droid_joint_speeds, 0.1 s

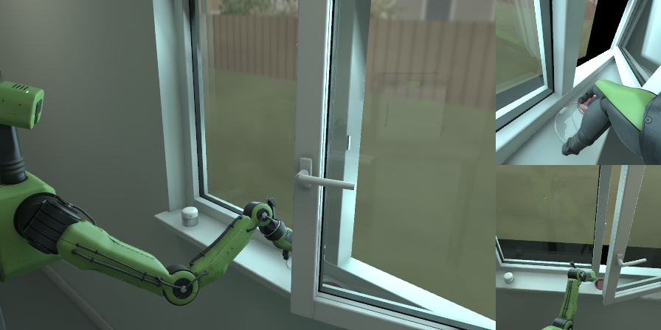R joints 44 29 77 -87 66, 666 -446 66, 37 13 -92, 31 -95 -1, 61, tips 15 -5 124, 15 97 125, 6 45 64, -10 42 58. Torso joints 843. Camera -259 -1172 811, 65 67 -35, 71 -70 -1

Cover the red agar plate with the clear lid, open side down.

[0.27, 0.18, -0.78, 0.40, 0.05, 0.53, 0.000, 0.000, 0.000, 0.000, 0.000, 0.000, 0.000, 0.000, 0.000, 0.000, 0.000, 0.000, 0.000]
